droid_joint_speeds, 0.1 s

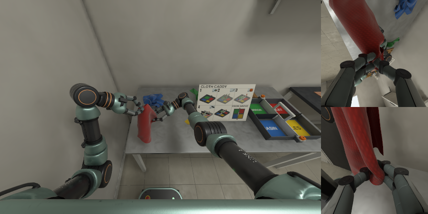R joints 50 -8 26 59 -101 -19, 543 42 968, -39 84 -37, 91 41 0, 0, tips 0 -7 147, 12 5 148, -12 5 148. L joints 21 3 131 47 -115 -150, 476 101 1153, 37 -62 -70, 91 8 41, 0, tips 0 6 145, 12 -5 148, -12 -6 146. Torso joints 792. Base. Head 0 49. Camera 133 0 1551, 66 0 -75, 0 -100 0

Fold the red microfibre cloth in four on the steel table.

[-0.36, 0.06, 0.93, -0.10, -0.14, 0.50, 1.00, 0.000, 0.000, 0.000, 0.000, 0.000, 0.000, 0.000, 0.000, 0.000, 0.07, 0.14, -0.26, 0.19, 0.15, 0.08, 1.00, 0.000, 0.000, 0.000, 0.000, 0.000, 0.000, 0.000, 0.000, 0.000, 0.001, 0.000, 0.000, 0.00, 0.00, 0.00]
